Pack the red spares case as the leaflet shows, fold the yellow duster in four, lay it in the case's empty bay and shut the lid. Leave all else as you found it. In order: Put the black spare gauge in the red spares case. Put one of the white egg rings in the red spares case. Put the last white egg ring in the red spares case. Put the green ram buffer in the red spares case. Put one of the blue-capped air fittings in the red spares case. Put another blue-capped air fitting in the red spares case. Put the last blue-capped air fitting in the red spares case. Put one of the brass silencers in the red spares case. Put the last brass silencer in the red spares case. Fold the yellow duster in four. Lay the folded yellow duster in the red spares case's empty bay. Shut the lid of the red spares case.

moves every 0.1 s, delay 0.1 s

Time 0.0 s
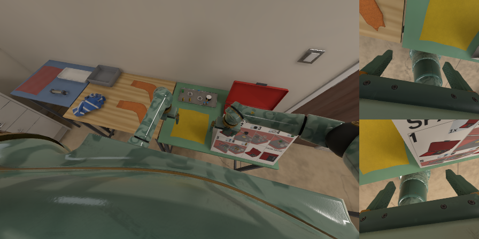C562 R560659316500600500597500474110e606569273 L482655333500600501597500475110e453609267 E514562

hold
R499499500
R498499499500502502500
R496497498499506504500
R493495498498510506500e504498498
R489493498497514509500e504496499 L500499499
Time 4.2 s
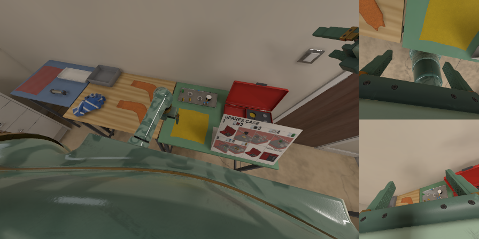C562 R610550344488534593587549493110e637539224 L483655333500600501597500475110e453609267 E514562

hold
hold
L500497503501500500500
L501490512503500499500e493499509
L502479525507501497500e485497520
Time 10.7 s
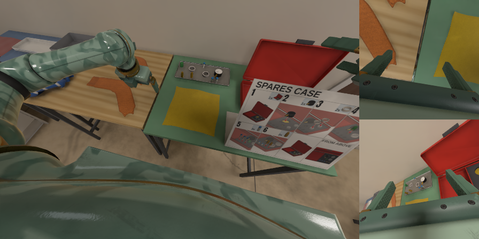C562 R606549329488534593586550493110e636538210 L461600344506597525597500476110e391554304 E514562

hold
hold
B501499502
B503497509
B506493520
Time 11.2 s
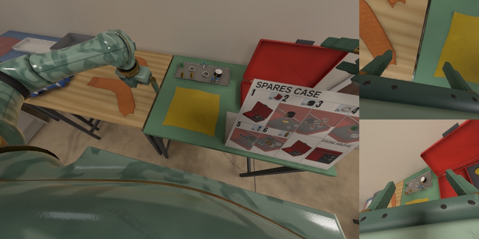C562 R606549330488534593586550493110e637538210 L461600344506597525597500476110e391554304 E514562

B510489532
B513485543
B516482552
B519479561
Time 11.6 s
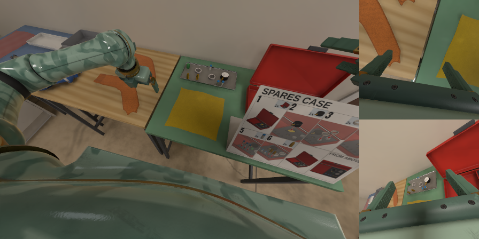C562 R606549330488534593586550493110e636538210 L461600344506597525597500476110e391554304 E514562

B523477569
B524476574
B526474579
B526473581
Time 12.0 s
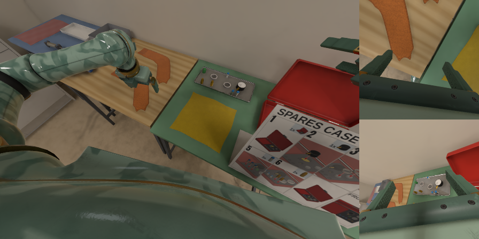C562 R606549330488534593586550493110e636538210 L461600344506597525597500476110e391554304 E514562

B526473580
B526474580
B525475576
B522477570
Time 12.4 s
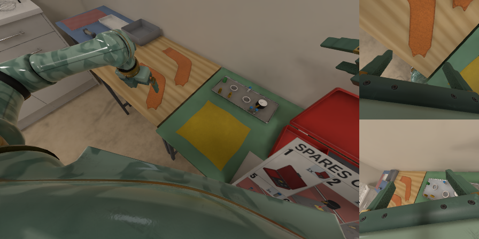C562 R606549330488534593586550493110e636538210 L461600344506597525597500476110e390554304 E514562

B520478564
B518481556
B515484546
L499500500 B511488536
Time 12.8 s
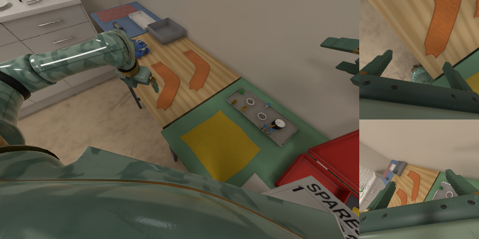C562 R606549330488534593586550493110e636538210 L461600344506597525597500476110e390554304 E514562

B507491525
B504495513
hold
hold
